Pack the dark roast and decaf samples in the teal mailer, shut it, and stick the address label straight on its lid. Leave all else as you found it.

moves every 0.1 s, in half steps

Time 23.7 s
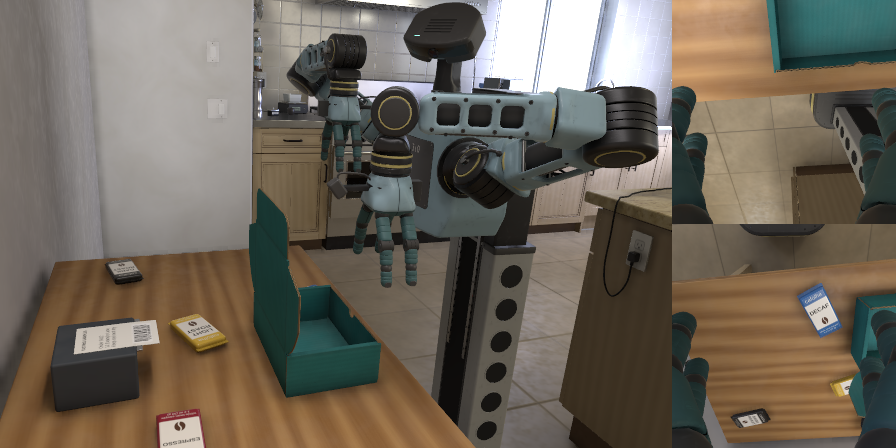C517 R504550531500600500527500404111t519434631i519566631m481566631r481434631e483507603 L521570437500600500474500596112t519566631i519434631m481434631r481566631e597516433

R501500502 L501498502
R501496502 L501494502
R501486502e500488500 L501486502e498488499
R501470502e500472500 L501472502e500472500
R501454502e500456500 L501454502e500456500
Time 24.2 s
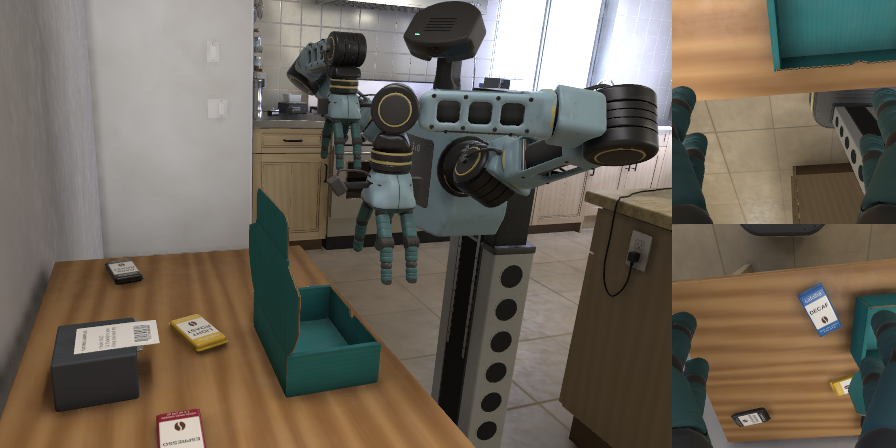C517 R504548530500600500527500404111t519434631i519566631m481566631r481434631e483506603 L521569437500600500474500596112t519566631i519434631m481434631r481566631e597515433

R503440503e501446498 L501440502e498448499
R503434503e501442498 L501432502e498444499
R503436503e501442498 L501434502e498444499
R501440502e500444500 L501438502e500444500
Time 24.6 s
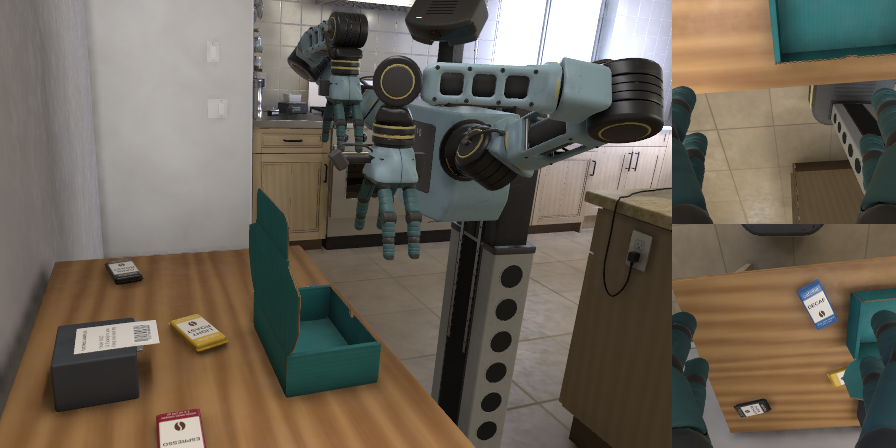C517 R504538531500600500527500404111t519434631i519566631m481566631r481434631e483497603 L521559437500600500474500596112t519566631i519434631m481434631r481566631e597506433

R501442502e500444500 L501442502e500446500
R501446502e500446500 L501446502e500446500
R501446502e500446500 L503446503e500446500
R501446502e498446499 L503444503e500446500
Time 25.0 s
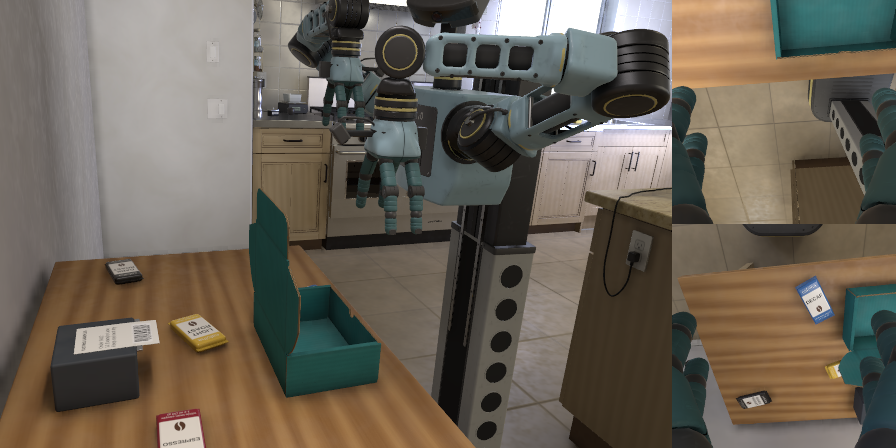C517 R504529531500600500527500404111t519434631i519566631m481566631r481434631e483489603 L521550437500600500474500596112t519566631i519434631m481434631r481566631e597498433

R501446502e498446499 L501444502e499446498
R501444502e498444499 L501442502e499444498
R501442502e500442500 L501442502e498442499
R501442502e500444500 L501442502e500442500
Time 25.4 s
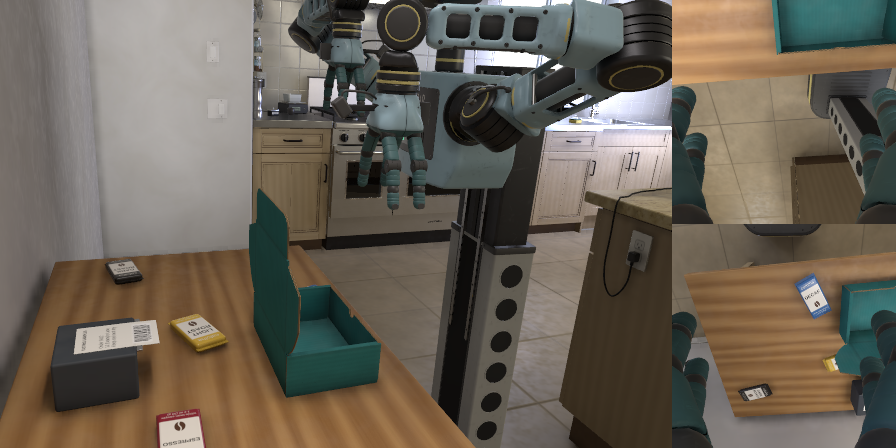C517 R504521530500600500527500404111t519434631i519566631m481566631r481434631e483480603 L521541437500600500474500596112t519566631i519434631m481434631r481566631e597489433

R503444505e500446500 L501444502e500444500
R503452505e498448501 L501452502e499448498
R503466503e496456501 L501464502e499454498
R501482502
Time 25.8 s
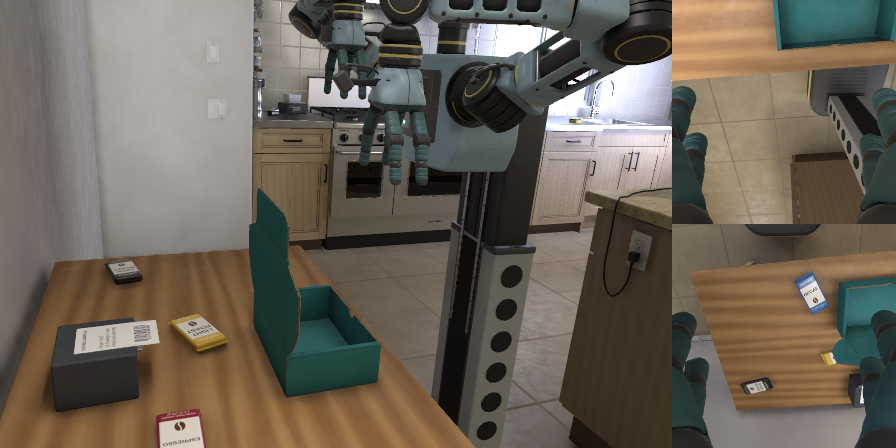C517 R504513531500600500527500404111t519434631i519566631m481566631r481434631e483471603 L521534437500600500474500596112t519566631i519434631m481434631r481566631e597480433

R501492502
hold
hold
hold
hold
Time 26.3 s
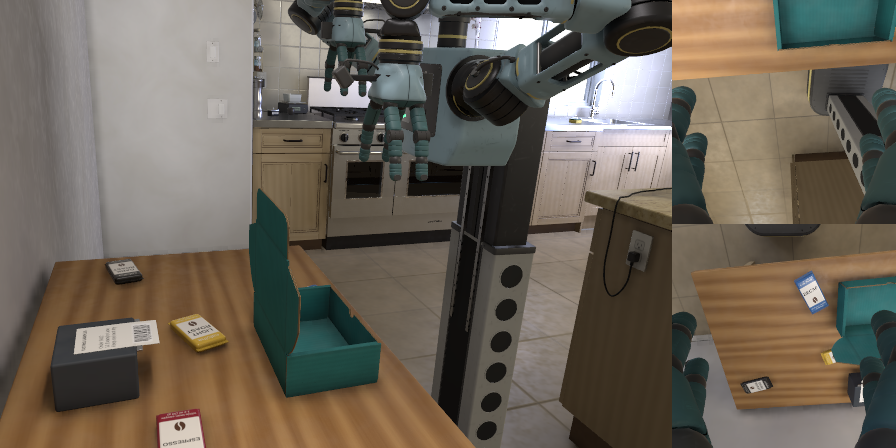C517 R504512531500600500527500404111t519434631i519566631m481566631r481434631e483470603 L521533437500600500474500596112t519566631i519434631m481434631r481566631e597478433

B501500496
B503500487
B507499474
B510499460
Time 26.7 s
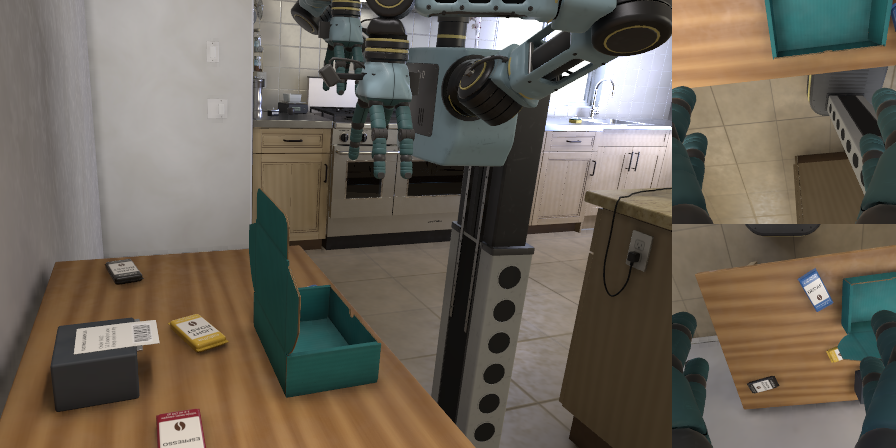C517 R502512533500600500522500402111t519434631i519566631m481566631r481434631e484470606 L514533439500600500478500598112t519566631i519434631m481434631r481566631e592479432

B513498449
B515498439
B518497431
B519497425
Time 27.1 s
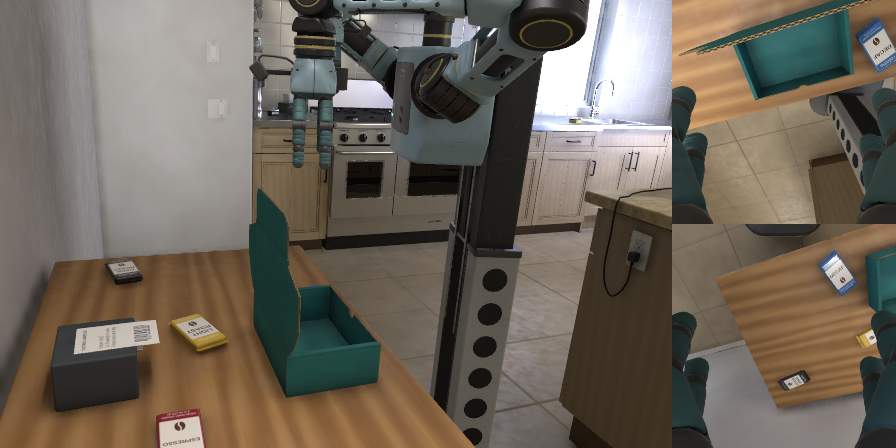C517 R493512546500600500504500400111t519434631i519566631m481566631r481434631e488470619 L488533451500600500496500600112t519566631i519434631m481434631r481566631e566479430

B520497421
B520497419
B521497418
B520497421
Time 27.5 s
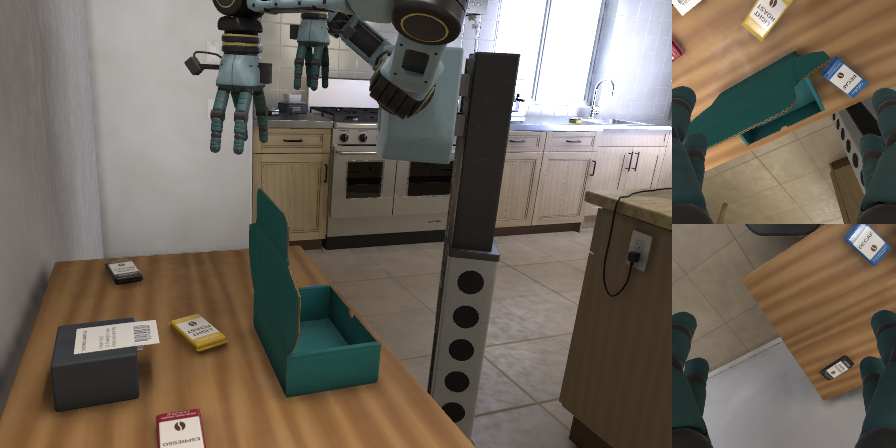C517 R485512564500600500481500402111t519434631i519566631m481566631r481434631e497470636 L459533472500600500519500598112t519566631i519434631m481434631r481566631e530478434

B519497426
B517497433
B515497441
B512498450
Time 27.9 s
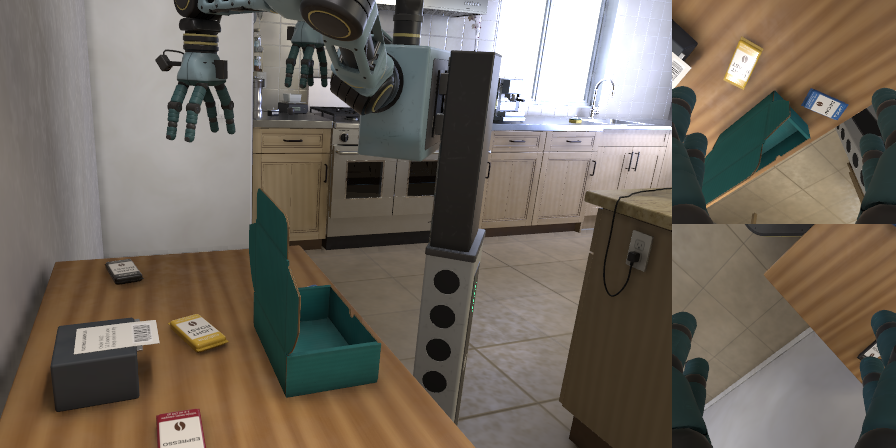C517 R483512578500600500465500406111t519434631i519566631m481566631r481434631e508470649 L441533492501600500535500594112t519566631i519434631m481434631r481566631e501478444

B509499462
B506500475
B503500488
hold
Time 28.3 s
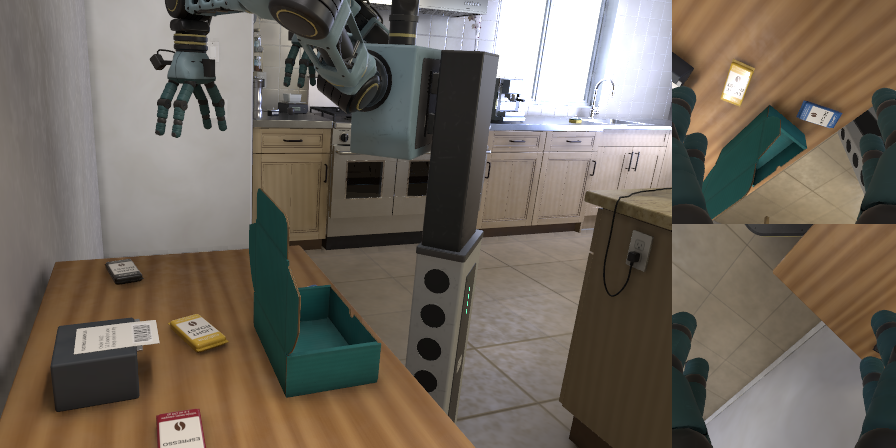C517 R482512584500600500457500410111t519434631i519566631m481566631r481434631e513470653 L434533502501600500543500590112t519566631i519434631m481434631r481566631e490478450

hold
hold
hold
hold
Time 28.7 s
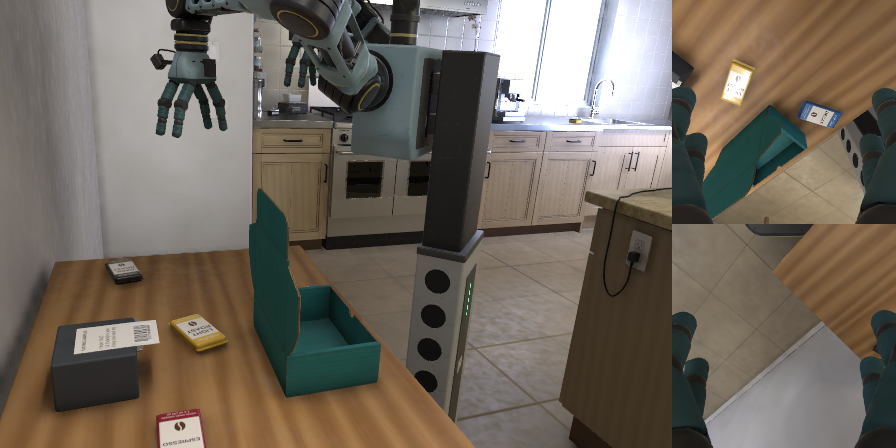C517 R483512584500600500458500409111t519434631i519566631m481566631r481434631e513470653 L434532502500600500543500590112t519566631i519434631m481434631r481566631e490478450

hold
L504500507504500499500
L508502521516498496500
L511504541530498492500e500512494
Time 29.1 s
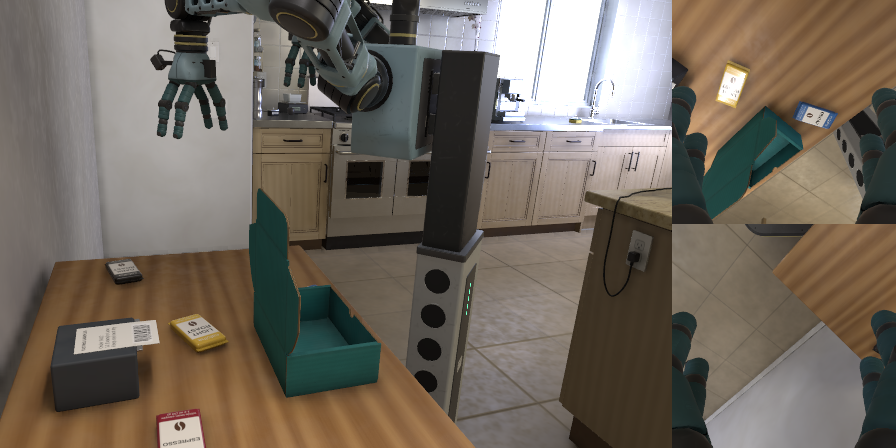C517 R482512584500600500457500409111t519434631i519566631m481566631r481434631e513470653 L434533504502600504542496590112t519566631i519434631m481434631r481566631e490479449

L512502564547496489500e500518492
L513496588565492484500e499526489
L509482609581486481500e498536485
L502462624597480477500e496542484
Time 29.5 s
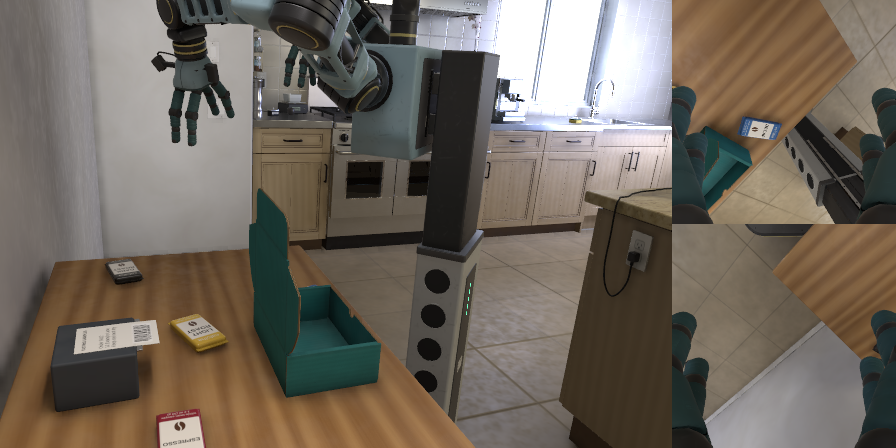C517 R482512584500600500457500409111t519434631i519566631m481566631r481434631e513470653 L436533515508594532538467587112t519566631i519434631m481434631r481566631e490483448

L487436632610470475500e494548484
L467408630619460471500
L438382615625446467500
L404368588628434457500
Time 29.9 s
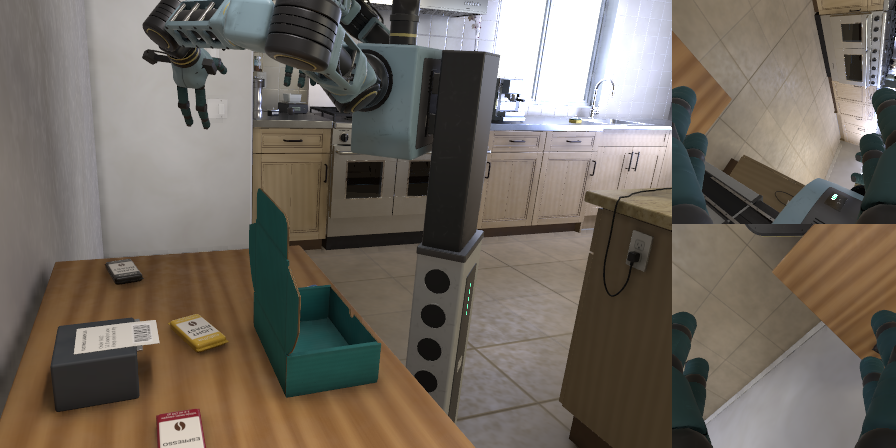C517 R482512584500600500457500409111t519434631i519566631m481566631r481434631e513470653 L430517539506550586511414549112t519566631i519434631m481434631r481566631e488490445

L367372554624420448500
L333398514616410433500
L308444480601402416500e463562504
L300508456585400398500e458560508
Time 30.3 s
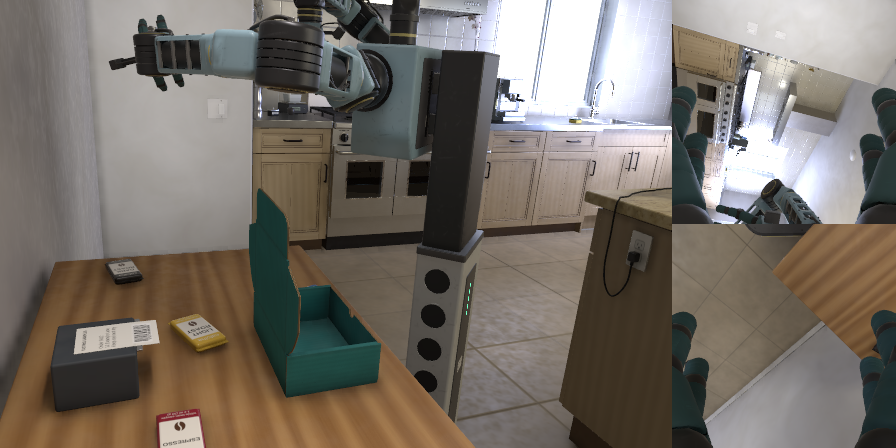C517 R482512584500600500457500409111t519434631i519566631m481566631r481434631e513470653 L403501542469495595468406485112t519566631i519434631m481434631r481566631e484500445

L309580448564402384500e452554513
L334648456541410372500e444544521
L364680480507422379500
Re498502499 L400670507473440396500e412522551
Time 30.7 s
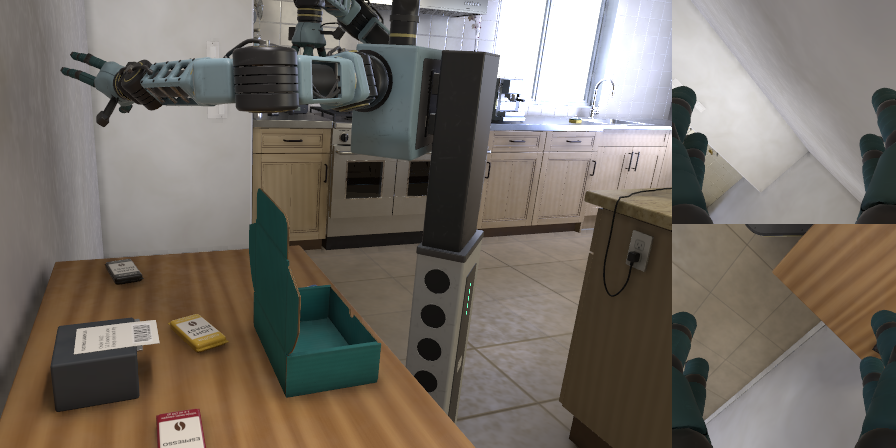C517 R482512584500600500457500409111t519434631i519566631m481566631r481434631e514470653 L375521535429511569437447444112t519566631i519434631m481434631r481566631e475507448

L436638531442464416500e401504566
Re496498499 L471594541421486430500e397474578
L495544538405502446500e403450588
L506488527396514462500e413424595
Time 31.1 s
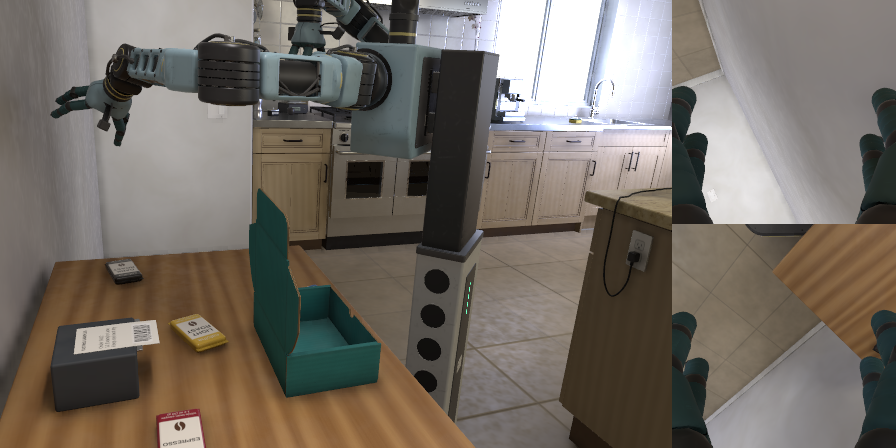C517 R482512584500600500457500410111t519434631i519566631m481566631r481434631e513469653 L369538540436561547423453458112t519566631i519434631m481434631r481566631e460506458

L515446507398518471500e430412594
L520436481415506462500e445412592
L530458457442480443500
L541482448468454428500
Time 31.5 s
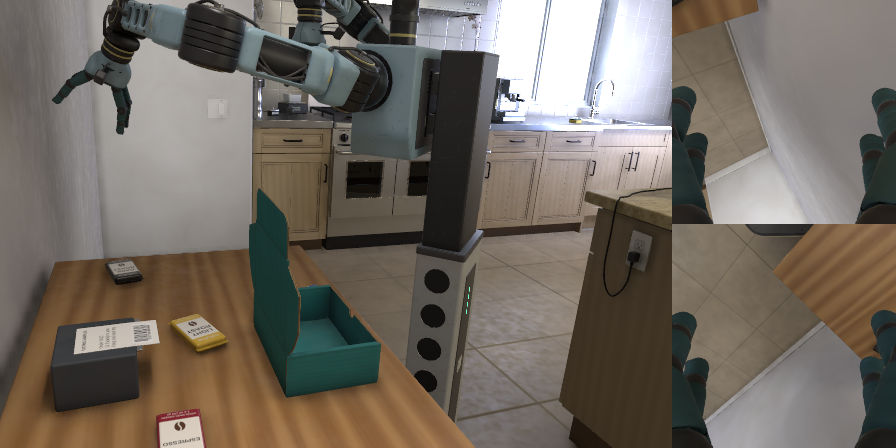C517 R483512584500600500457500409111t519434631i519566631m481566631r481434631e513470653 L372532536455588516412459478112t519566631i519434631m481434631r481566631e451494472

L550494452483444424500
L555494464490444430500
L554488479493454441500
L548484487493464454500
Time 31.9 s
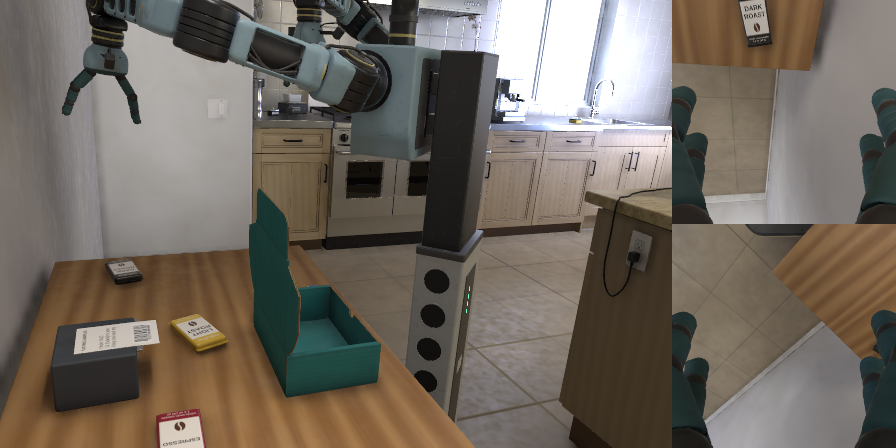C517 R482512584500600500457500409111t519434631i519566631m481566631r481434631e513470653 L381531530488599503412490454112t519566631i519434631m481434631r481566631e447490481

L537484495494474465500
L526490497496484478500
hold
hold
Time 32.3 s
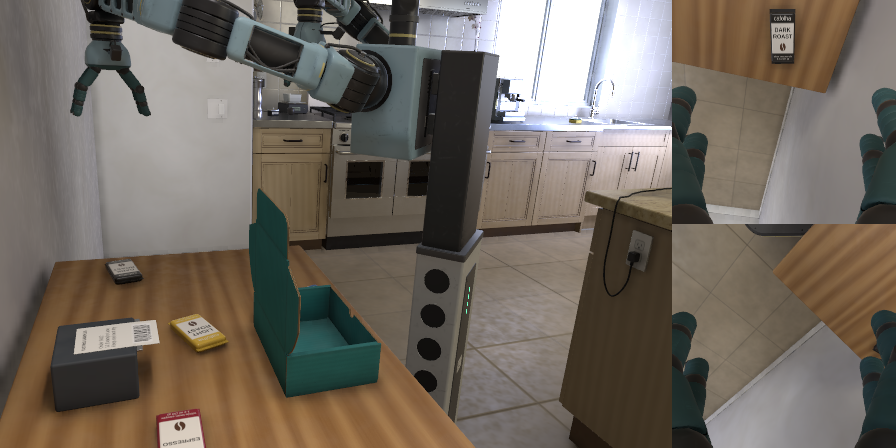C517 R482512584500600500457500409111t519434631i519566631m481566631r481434631e513470653 L385530530500600500416500446112t519566631i519434631m481434631r481566631e445489484

L504498499
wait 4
L504498501
L506496502
hold
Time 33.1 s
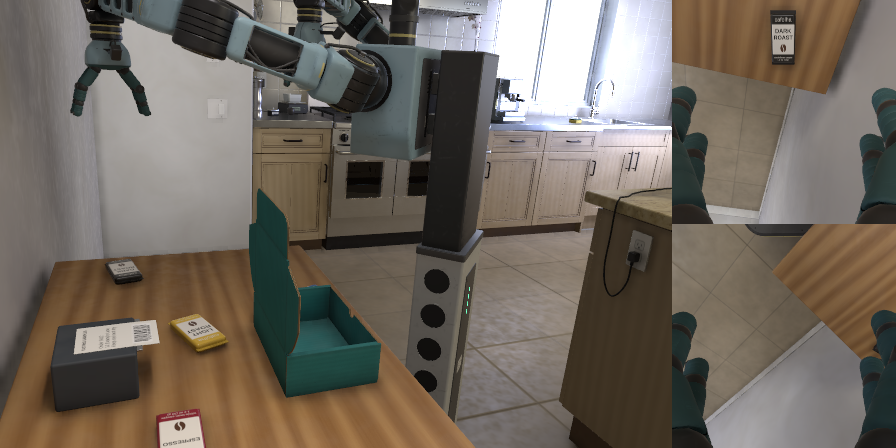C517 R482512584500600500457500409111t519434631i519566631m481566631r481434631e513470653 L385529529500600500416500446112t519566631i519434631m481434631r481566631e445489484

hold
hold
L506520500t500498500i500502500m500502500r500498500
L507544498t500488500i500512500m500512500r500488500e498512491
L507578496t500488500r500488500e498522485
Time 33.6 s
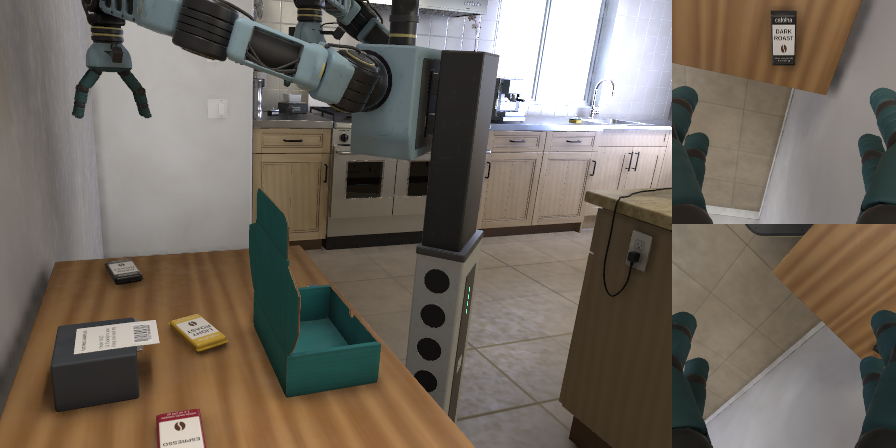C517 R482512584500600500457500409111t519434631i519566631m481566631r481434631e513470653 L385532529500600500416500446110t519563631i519437631m481437631r481563631e446489484

L506602493t500489500i500511500m500511500r500489500e499530481
L509628492t500490500i500511500m500511500r500489500e498540480
L509644492t500492501i500512502m500512502r500488502
L511656491t500497500i500503500m500503500r500497500
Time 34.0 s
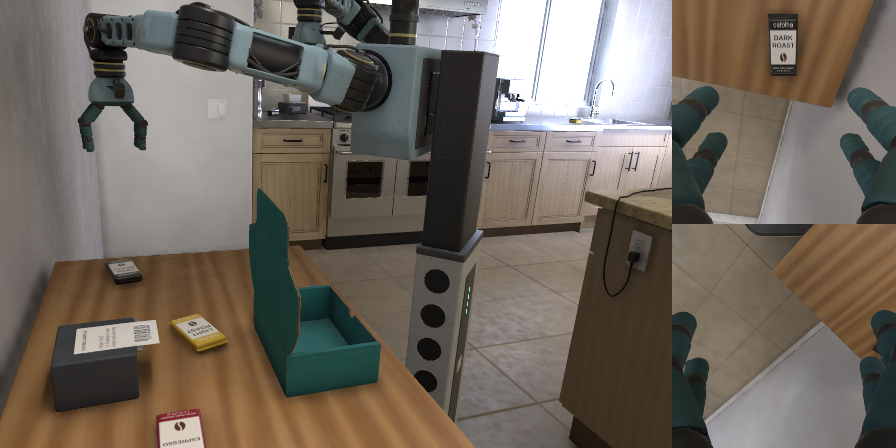C517 R482512584500600500457500409111t519434631i519566631m481566631r481434631e513470653 L386550528500600500416500446081t519548632i519451632m481451632r481549632e446495480

L511660491t500498500i500504500m500504500r500496500
L511660491t500485499i500523498m500523498r500477498
L511658491t500499499i500500499m500500499r500500499e491552508
L511644491t500490500i500514499m500514499r500486499e490546514
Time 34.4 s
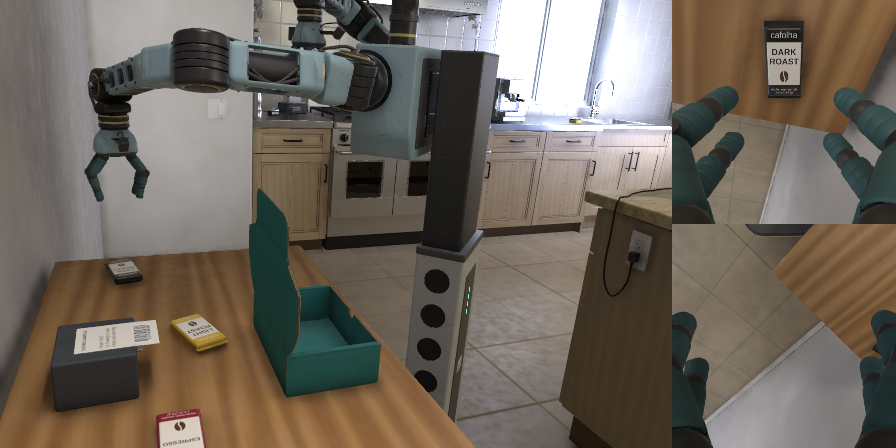C517 R482512584500600500457500409111t519434631i519566631m481566631r481434631e513470653 L387576527501600500416500446059t519539631i519464632m481464632r481536632e445504479

L509626492t500508500i500489499m500489499r500511499e490540518
L508600494
L506574495
L505544497
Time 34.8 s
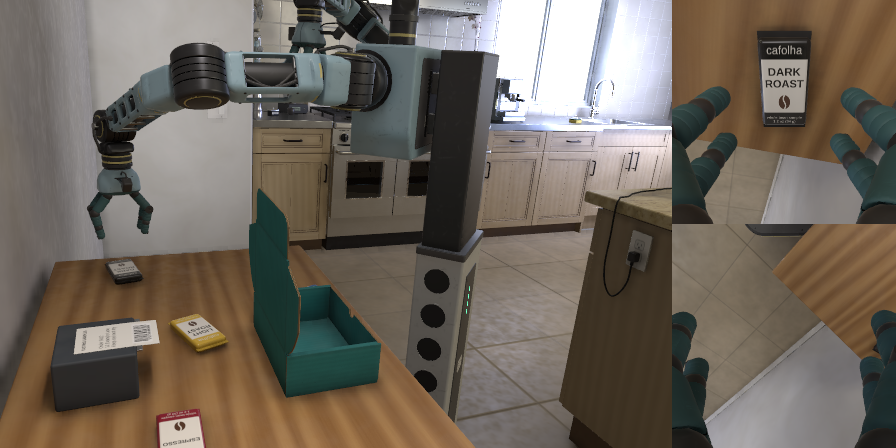C517 R482512584500600500457500409111t519434631i519566631m481566631r481434631e513470653 L388594526501600500416500446074t519546631i519455631m481455631r481545631e444510482

hold
hold
hold
hold
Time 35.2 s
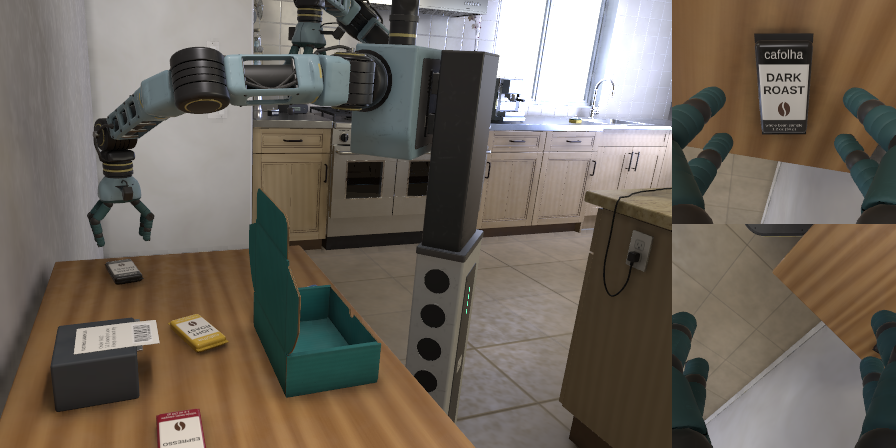C517 R482512584500600500457500409111t519434631i519566631m481566631r481434631e513470653 L388597525500600500416500446077t519547631i519454631m481454631r481546631e443511482

L500518506
L497538511
L495560515
L495570515
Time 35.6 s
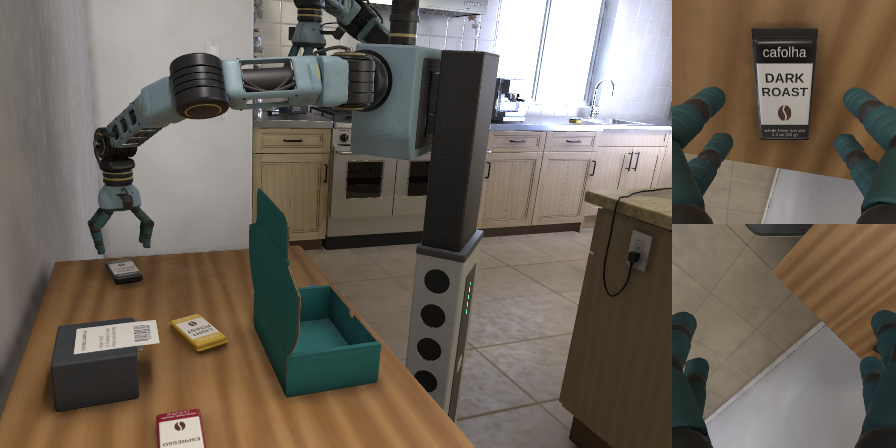C517 R482512584500600500457500409111t519434631i519566631m481566631r481434631e513470653 L387603527500600500416500446077t519547631i519454631m481454631r481546631e442513485

L498572512
L500566506
L501558502
L502548501
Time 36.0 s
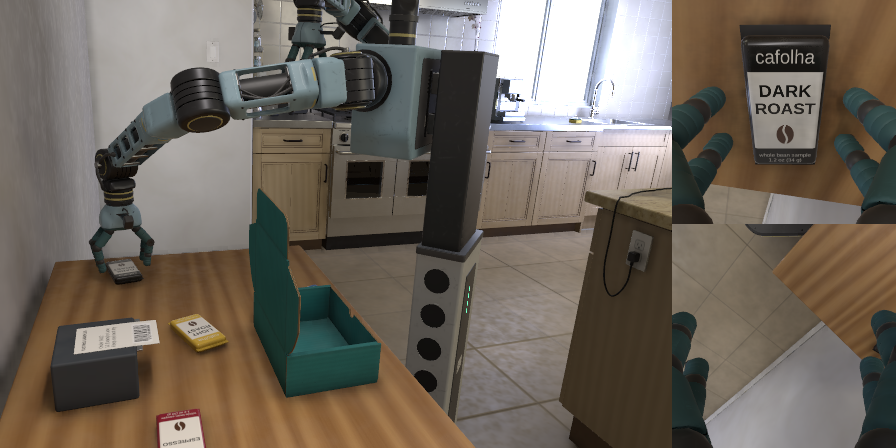C517 R482512584500600500457500409111t519434631i519566631m481566631r481434631e513470653 L387614528501600500416500446077t519547631i519454631m481454631r481546631e441519490

L504534501
hold
hold
hold
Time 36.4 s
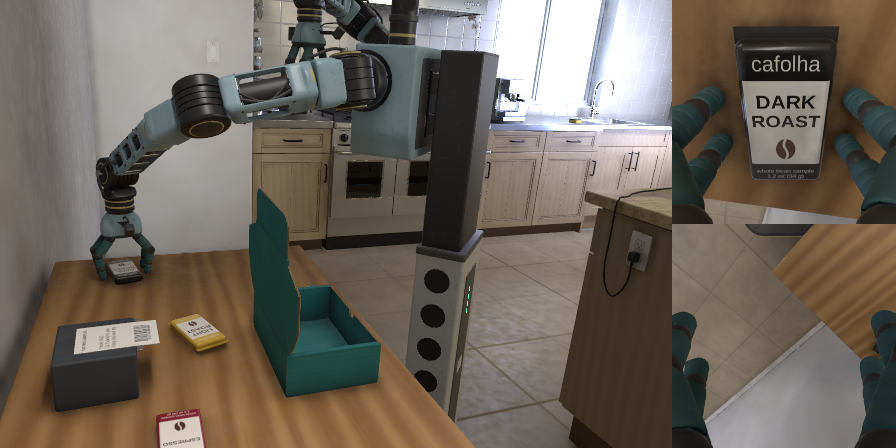C517 R482512584500600500457500409111t519434631i519566631m481566631r481434631e513470653 L387617528500600500416500446077t519547631i519454631m481454631r481546631e441522492

hold
Lt500495500i500506500m500506500r500494500
Lt500489500i500512500m500512500r500488500
Lt500489500i500512500m500512500r500488500
Lt500489500i500512500m500512500r500488500
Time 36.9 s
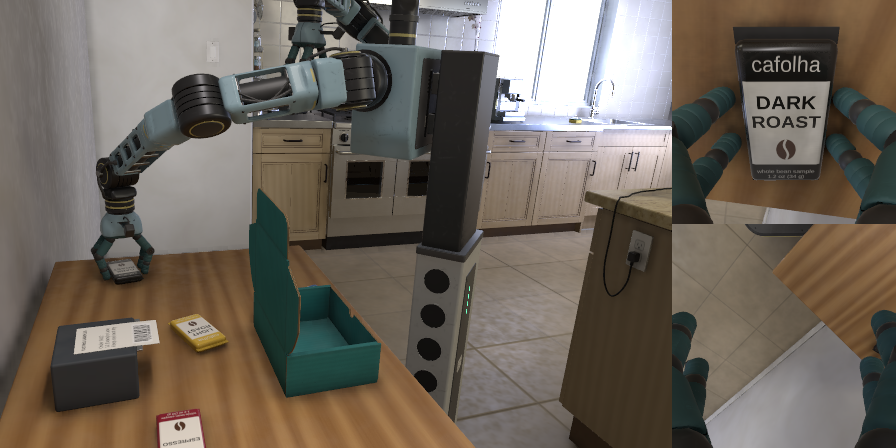C517 R482512584500600500457500409111t519434631i519566631m481566631r481434631e513470653 L387617528500600500416500446060t519538631i519462631m481462631r481538631e441522492

Lt500496500i500503500m500503500r500497500
Lt500497499i500506499m500506499r500494499
L502494501i500506499m500506499r500494499e498492506
L502476501
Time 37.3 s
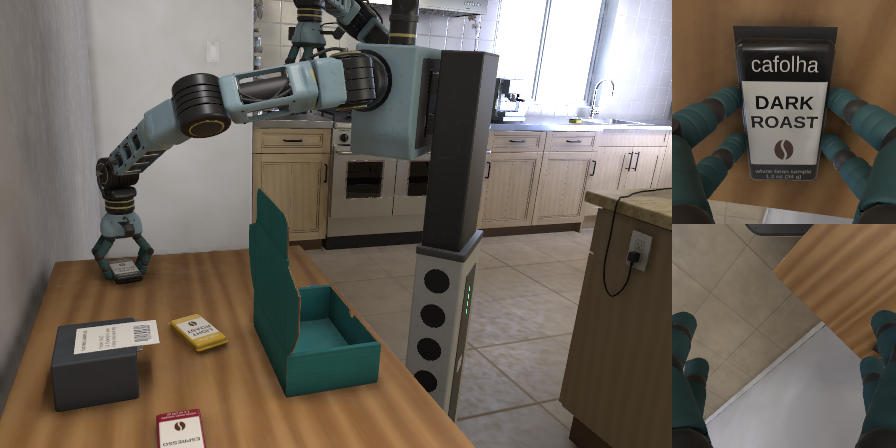C517 R482512584500600500457500409111t519434631i519566631m481566631r481434631e513470653 L387617528500600500416500446053t519535631i519465631m481465631r481535631e441522492

L501452502
L502424501
L504404501500498500500t500498500
L509388498500496500500
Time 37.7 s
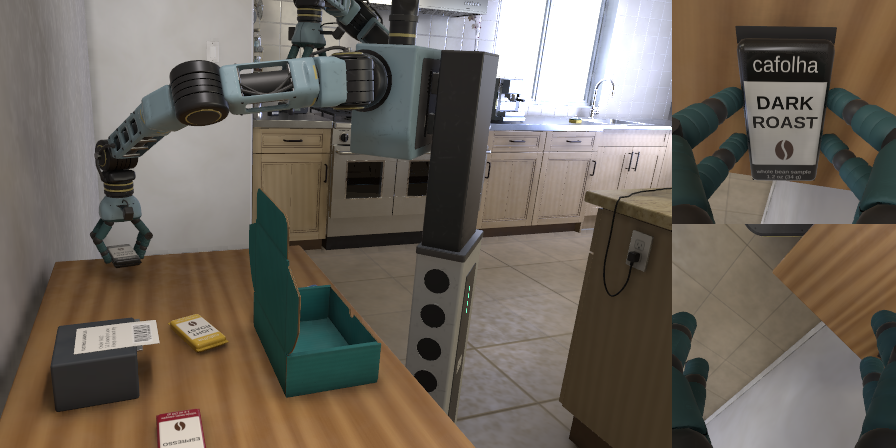C517 R482512584500600500457500409111t519434631i519566631m481566631r481434631e513470653 L386606528500600500416500446052t519535631i519467631m481467631r481534631e442516488

L515380498500494500500e511444457
L529372494500486500500e519440449
L547366491501478498500
L562362487501470498500
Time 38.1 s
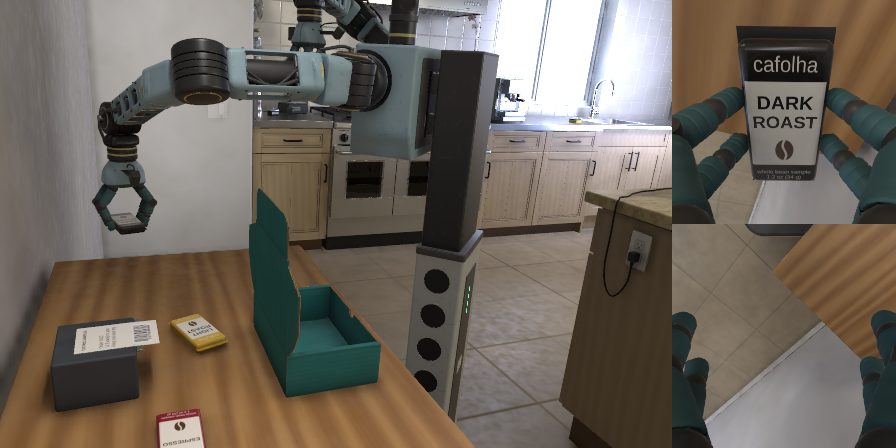C517 R482512584500600500457500409111t519434631i519566631m481566631r481434631e513470653 L391586527499600501420500439051t519534631i519467631m481467631r481534631e444507480

L573360487499464498500
L580360484499460498500
L582360483499458498500i500503500
L582360483499458498500
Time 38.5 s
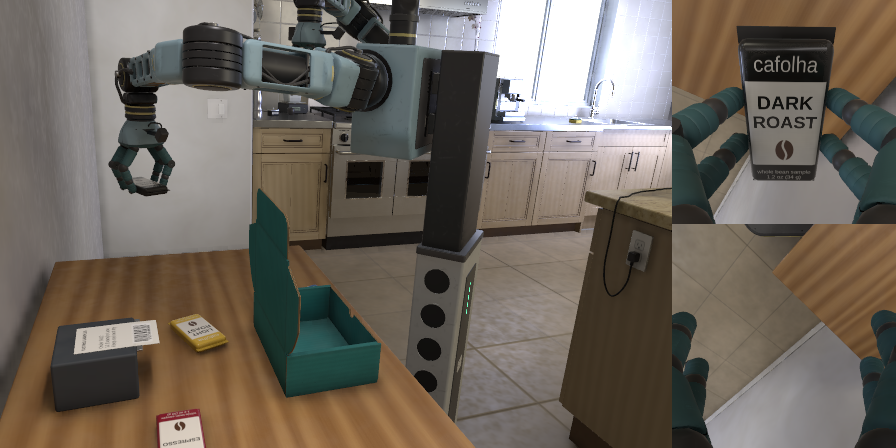C517 R482512584500600500457500409111t519434631i519566631m481566631r481434631e513470653 L403564525499600500435500424051t519534631i519467631m481467631r481534631e452501468

L582364485499460498500e541478456
L576376485499462498500e536482463
L567390487501466498500e529482473
L553414489499472498500
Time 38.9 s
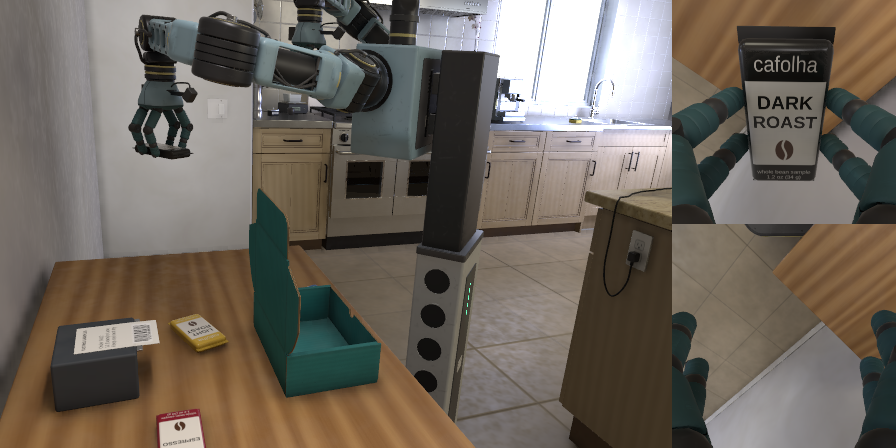C517 R482512584500600500457500409111t519434631i519566631m481566631r481434631e513470653 L414545522499600501451500413051t519534631i519467631m481467631r481534631e458499461

L542434494499480498500
L526460495499488498500
L515478500
hold
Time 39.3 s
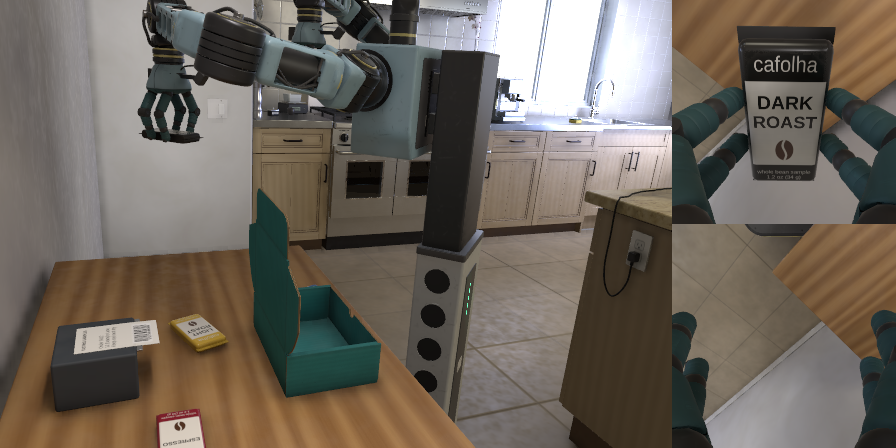C517 R482512584500600500457500409111t519434631i519566631m481566631r481434631e513470653 L417539522500600500458500409051t519534631i519467631m481467631r481534631e460498459

L504496501
hold
hold
B499501503
B495504510
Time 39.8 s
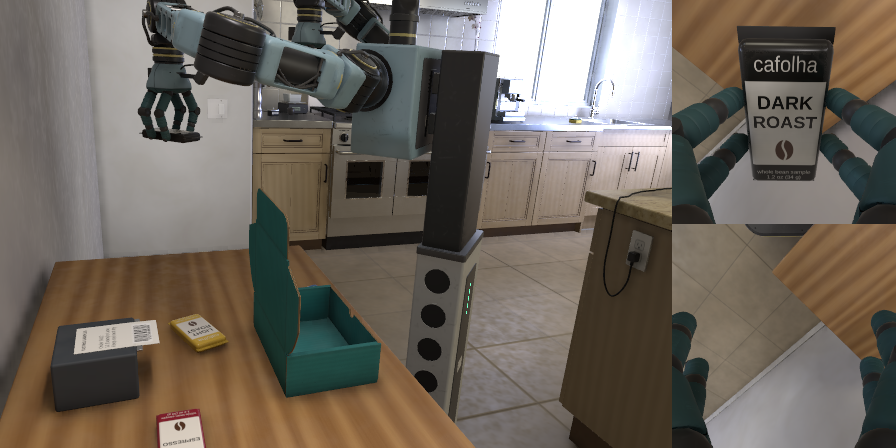C517 R482512584500600500458500409111t519434631i519566631m481566631r481434631e513470653 L418539521500600500458500409051t519534631i519467631m481467631r481534631e460497459

B490509522
B484513534
B479517546
B474521556
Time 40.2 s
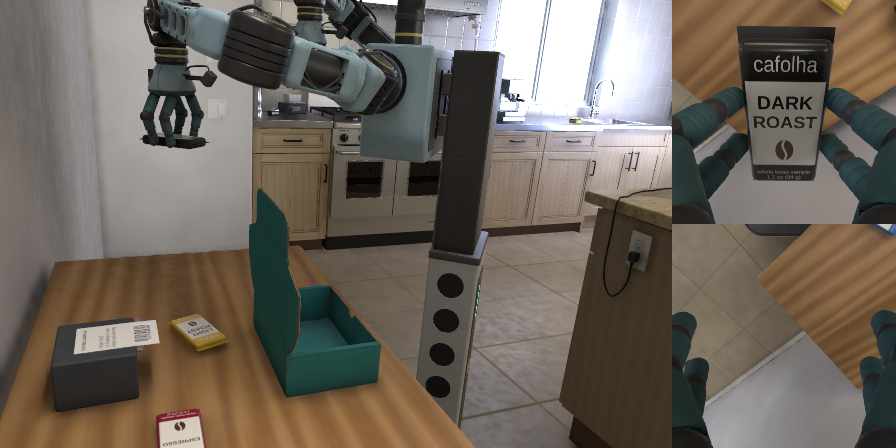C517 R484512569500600500468500405111t519434631i519566631m481566631r481434631e508470643 L426539500500600500468500405051t519534631i519467631m481467631r481534631e473498445

B471524565
B467526571
B464528577
B462529581
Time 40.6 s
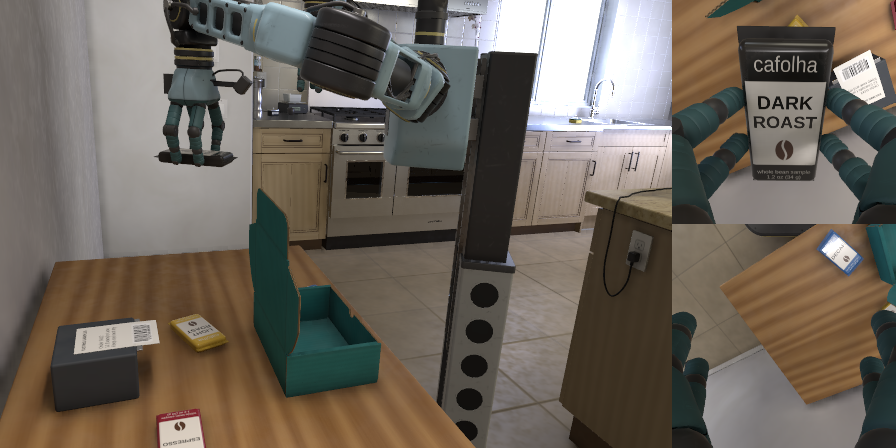C517 R490512540500600500488500401111t519434631i519566631m481566631r481434631e500470618 L448539460500600500488500401051t519534631i519467631m481467631r481534631e504498418

B461530583
B461530583
B462529581
B464528577
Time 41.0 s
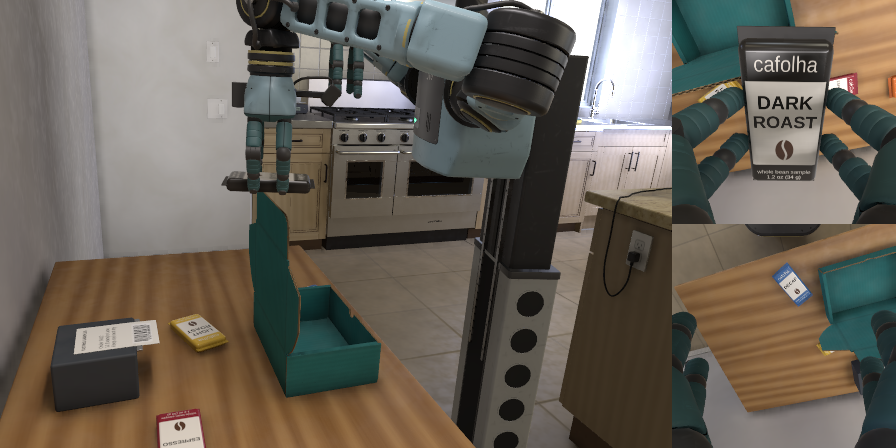C517 R506512509500600500511500401111t519434631i519566631m481566631r481434631e496470588 L484539422500600500512500401051t519534631i519467631m481467631r481534631e547497394

B467526572
B470524565
B474520556
B479517546
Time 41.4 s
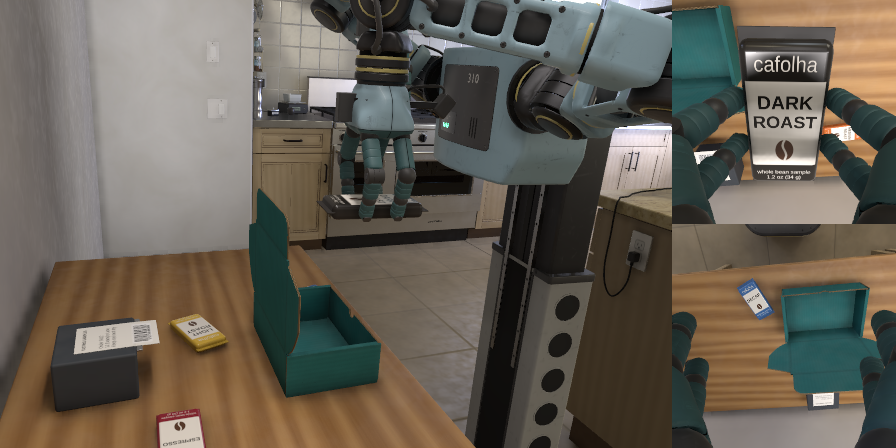C517 R522512489500600500529500404111t519434631i519566631m481566631r481434631e498470564 L515539399500600500529500404051t519534631i519467631m481467631r481534631e585497383

B485513535
B490509523
B495504511
hold
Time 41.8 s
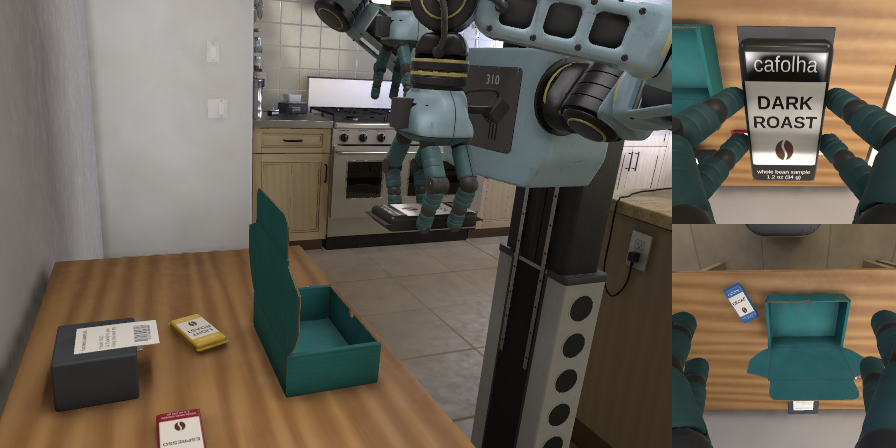C517 R528512484500600500534500406111t519434631i519566631m481566631r481434631e500470555 L526539393500600500535500406051t519534631i519467631m481467631r481534631e600497380

hold
hold
hold
hold
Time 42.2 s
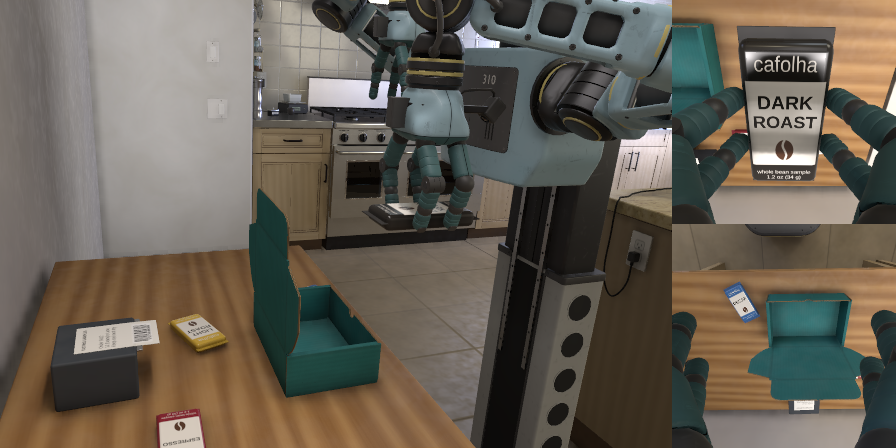C517 R527512484500600500534500406111t519434631i519566631m481566631r481434631e500470554 L526539394500600500534500406051t519534631i519467631m481467631r481534631e600497380

R496518507500498500500t500509500i500491500m500491500r500509500
R485540514500494500500t500512500i500488500m500488500r500512500
R470570522500490500500t500511500i500489500m500489500r500511500
R463592526500486500500t500511499i500490499m500490499r500510499
